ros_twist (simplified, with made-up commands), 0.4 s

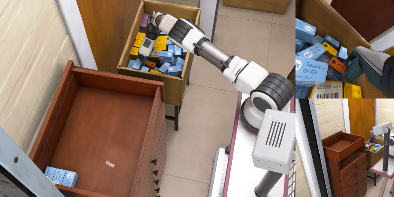R 858 -457 604, 16 1 -99, 24 97 5, 23, tips 15 20 125, 15 73 126, 6 43 74, -10 40 66. Camera 468 647 2175, 18 -48 -86, -97 -25 -6

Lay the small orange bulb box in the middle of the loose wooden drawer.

twist: {linear: {x: -0.022, y: 0.010, z: -0.027}, angular: {x: 0.49, y: 0.05, z: -0.01}}
gripper: {position: 0.023}
thumb: {thumb_x: 0.000, thumb_y: 0.000, thumb_z: 0.000}
index: {index_x: 0.000, index_y: 0.000, index_z: 0.000}
middle: {middle_x: 0.000, middle_y: 0.000, middle_z: 0.000}
ring: {ring_x: 0.000, ring_y: 0.000, ring_z: 0.000}
